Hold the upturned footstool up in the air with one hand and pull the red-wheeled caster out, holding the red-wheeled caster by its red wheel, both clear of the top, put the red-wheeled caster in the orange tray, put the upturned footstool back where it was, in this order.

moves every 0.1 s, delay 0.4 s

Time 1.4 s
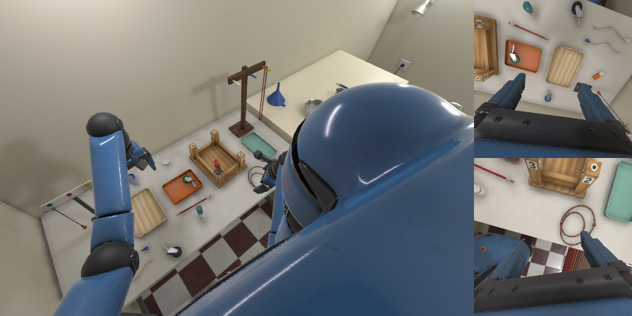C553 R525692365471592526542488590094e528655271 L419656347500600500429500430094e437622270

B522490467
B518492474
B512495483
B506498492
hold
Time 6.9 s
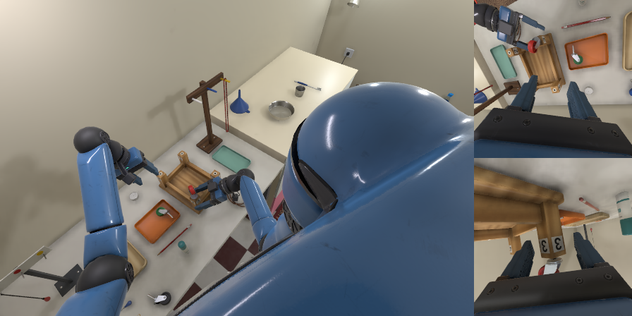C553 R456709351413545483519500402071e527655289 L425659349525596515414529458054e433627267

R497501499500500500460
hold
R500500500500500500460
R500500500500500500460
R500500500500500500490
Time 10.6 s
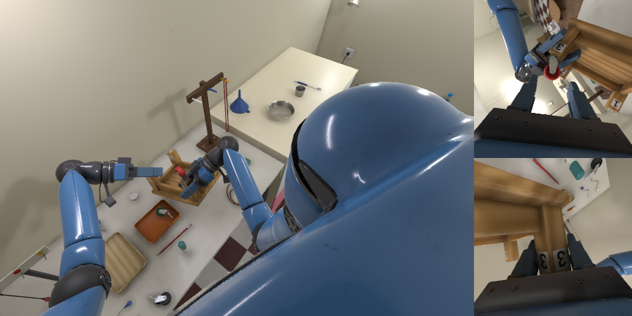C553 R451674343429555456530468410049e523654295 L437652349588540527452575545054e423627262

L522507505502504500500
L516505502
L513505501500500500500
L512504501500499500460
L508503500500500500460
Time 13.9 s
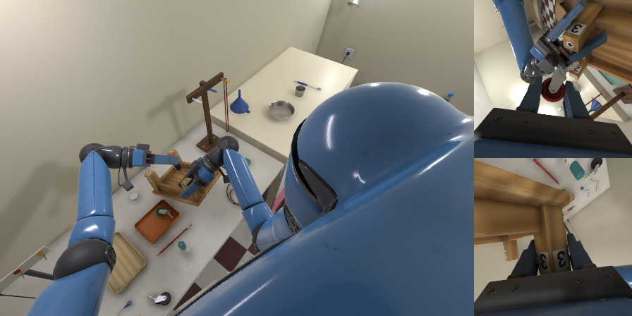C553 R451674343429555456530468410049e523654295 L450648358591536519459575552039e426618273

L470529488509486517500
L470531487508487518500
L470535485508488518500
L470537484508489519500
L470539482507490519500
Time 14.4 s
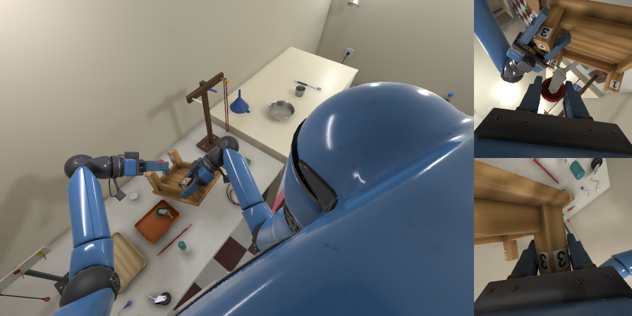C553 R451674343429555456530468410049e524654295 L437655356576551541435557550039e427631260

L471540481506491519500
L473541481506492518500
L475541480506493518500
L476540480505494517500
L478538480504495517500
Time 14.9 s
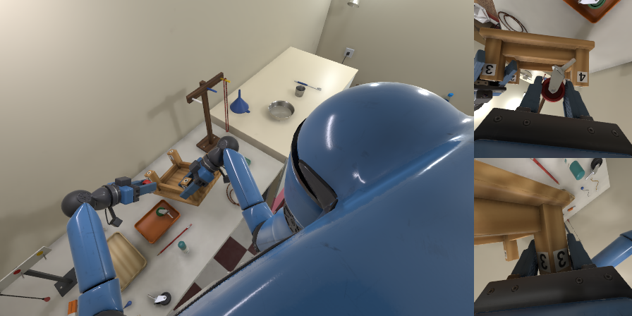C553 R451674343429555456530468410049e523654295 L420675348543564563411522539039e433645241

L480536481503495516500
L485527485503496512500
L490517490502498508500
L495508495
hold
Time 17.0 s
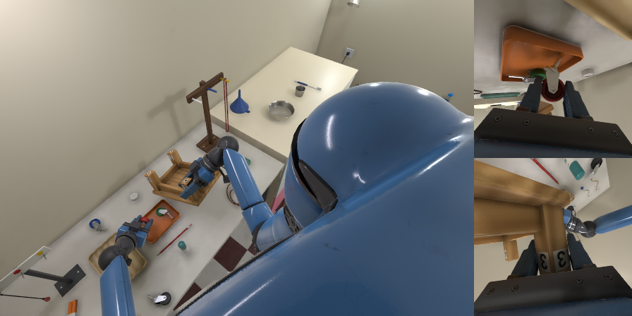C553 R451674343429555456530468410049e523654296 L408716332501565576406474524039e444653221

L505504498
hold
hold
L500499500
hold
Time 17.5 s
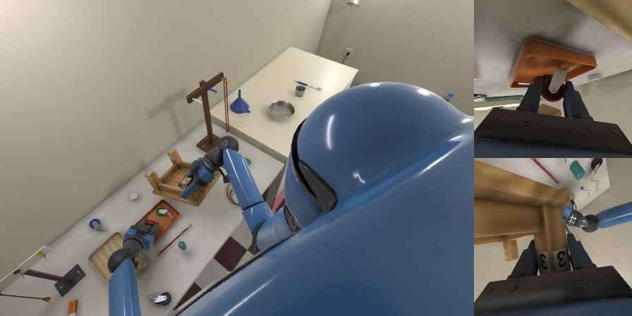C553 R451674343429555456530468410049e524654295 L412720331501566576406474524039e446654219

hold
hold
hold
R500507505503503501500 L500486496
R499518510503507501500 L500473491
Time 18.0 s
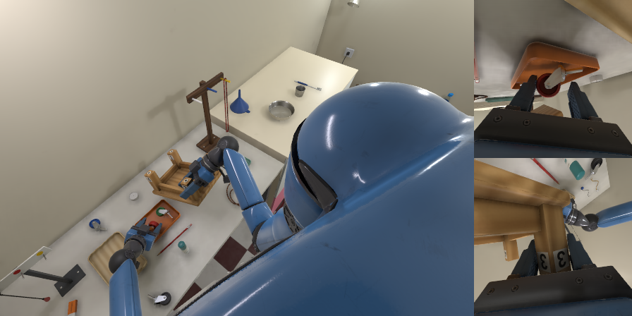C553 R451674343429555456530468410049e523654295 L413721331501566575406474524057e446654219

R499526511504509502500 L501464488
R499530510505508503500 L501458488
R500531507506506503500 L501453488
R500528505507504503500 L501453488
R500525504508502504500 L500462491
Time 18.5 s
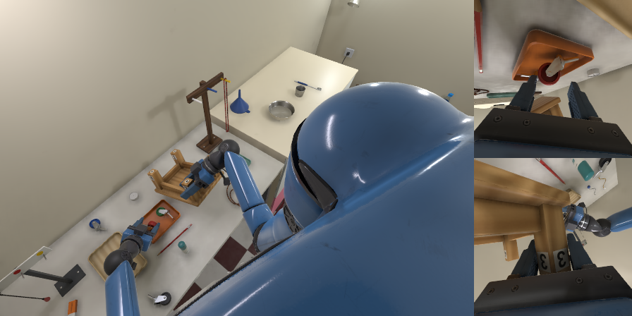C553 R450680345426555461524469408049e524654294 L413713328501566575406474524057e447654216

R500524503509501505500 L500474493500500500500
R501522502509501505500 L500486497
R501521500509501505500
R500522500508500505500
R500521500508500505500
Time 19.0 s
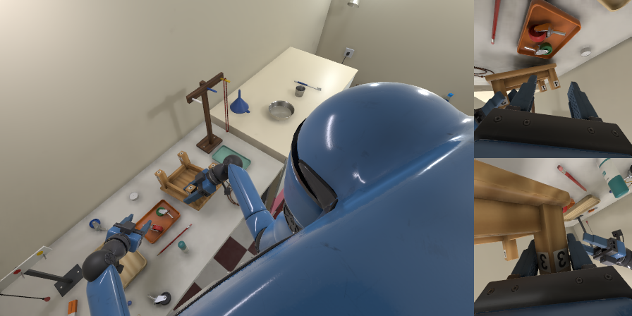C553 R449697349419552472519478404049e525654292 L413690323501566575406474524057e451655209

R500518501506500504500
R500514501505500503500
R501508500
L500499499
hold
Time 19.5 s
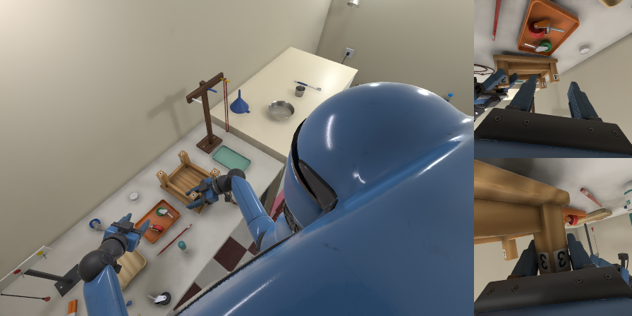C553 R449709350413546481519496402049e526654290 L413688323501566575406474524057e451655209

hold
R500500499500500499522
hold
hold
hold
hold
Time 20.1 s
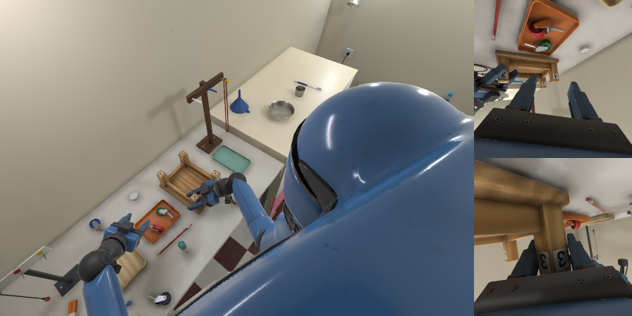C553 R449712350412545483519500402049e526654291 L413688322501566575406474524057e451655208

hold
R502499500
R511494502
R522488504
R529482506
R531477506
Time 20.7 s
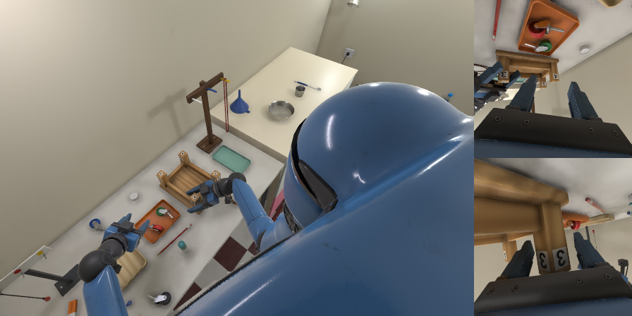C553 R449712350413545483519500402071e526654291 L413688323501566575406474524057e451655209

R530470506
R527465505
R520469503
R513478502
R506488502
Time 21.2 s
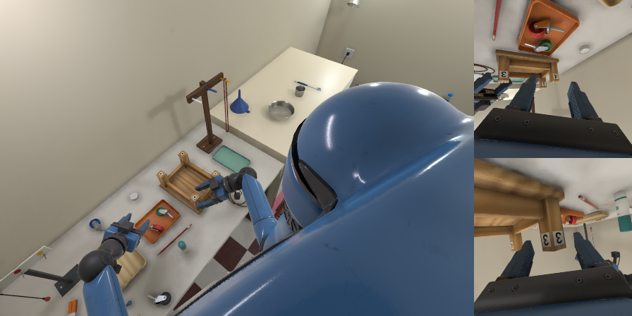C553 R461705352413546483519500402071e528655288 L413688323501566575406474524057e451655209

R502496501
hold
hold
hold
hold
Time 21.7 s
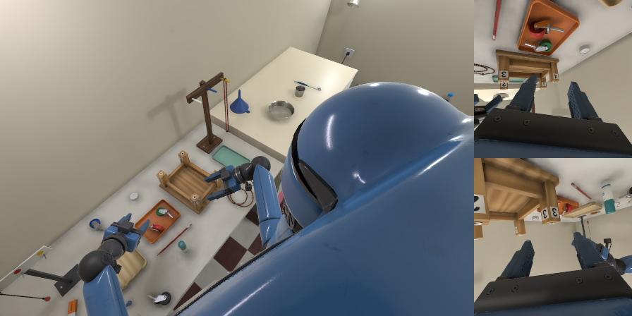C553 R471691354413546483519500402071e529655285 L413688323501566575406474524057e451655209

hold
hold
hold
hold
hold
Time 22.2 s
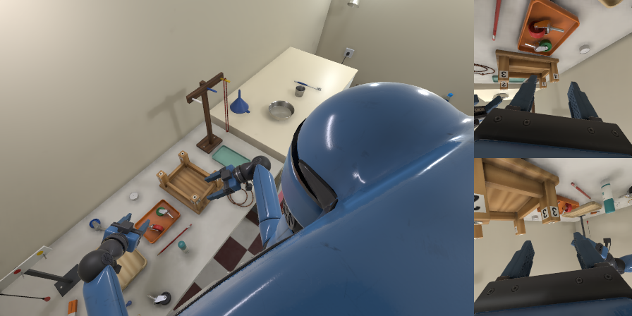C553 R471691354413545483519500402071e529655285 L413688323501566575406474524057e451655209

hold
hold
hold
hold
hold
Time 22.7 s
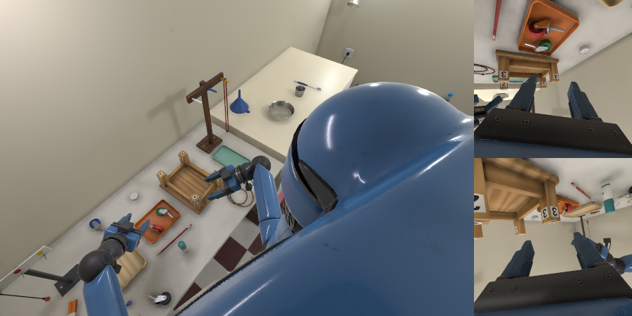C553 R471691354413545483519500402071e529655285 L413688323501566575406474524057e451655209

done
